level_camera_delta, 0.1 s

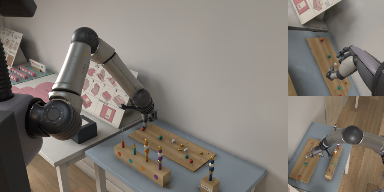R 11 637 1100, 1 100 2, 38 -2 93, 21, tips 14 16 91, 13 63 91, 6 36 62, -8 34 55. Base. Camera 764, -1 41 91, 100 1 0

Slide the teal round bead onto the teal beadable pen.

R530549547499500501501t499499500i500500501m500500500r500500500 B500500500
